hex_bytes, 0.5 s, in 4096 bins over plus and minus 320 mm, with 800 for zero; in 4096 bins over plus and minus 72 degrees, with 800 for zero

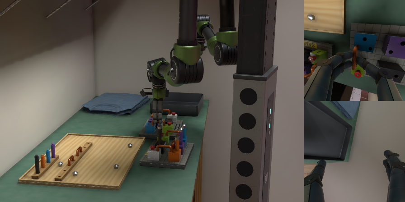R 201 387 2352, -21 67 71, -18 -74 64, 126, tips 0 -75 146, 12 74 147, -12 74 147. L 26 581 1929, -4 97 -24, 17 24 96, 6, tips 0 12 145, 12 -12 147, -12 -12 147. Base. Camera 1481, 0 25 97, 100 0 0

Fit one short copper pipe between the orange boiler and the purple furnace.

8008008008008008000008008008008008008008008008007FF8017FB800800800DFD8008228048007DC8048007DC804800800800
